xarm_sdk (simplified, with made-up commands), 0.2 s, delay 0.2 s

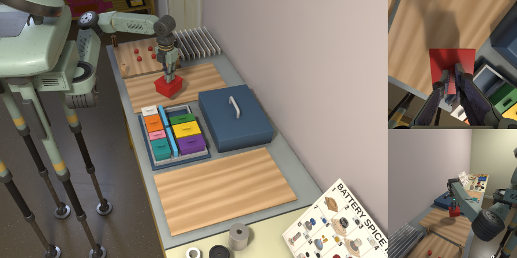R 556 197 131, 0 1 -100, 76 -65 0, 10. Base. Camera 609 -1097 1082, 3 71 -70, 100 -5 -1
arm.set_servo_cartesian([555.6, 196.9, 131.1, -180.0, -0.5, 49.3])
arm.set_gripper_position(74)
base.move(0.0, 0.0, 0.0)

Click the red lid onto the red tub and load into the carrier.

arm.set_servo_cartesian([572.6, 137.2, 147.0, -179.6, -0.1, 31.1])
arm.set_gripper_position(0)
